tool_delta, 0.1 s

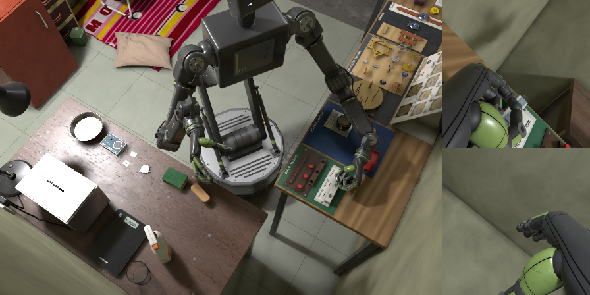R -40 1089 483, 83 7 -56, -55 -6 -83, 96, tips 15 -12 123, 21 106 124, 4 106 125, -13 107 122, -28 104 102. L 402 1486 567, -91 30 -30, -31 1 95, 0, tips 18 -40 106, 19 -52 108, 7 -45 62, -10 -43 56, -22 -42 51. Base. Camera 2338, -3 90 44, 100 3 0

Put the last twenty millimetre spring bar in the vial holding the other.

R500500500500500500500 L500500500t500503500i500498500m500500500r500500500l500500500
